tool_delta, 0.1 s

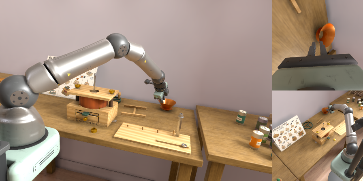R 210 403 1153, 29 78 55, 37 -62 69, 15. Base. Camera 499, 3 30 95, 99 -10 0

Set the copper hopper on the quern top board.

R495504509497502498500
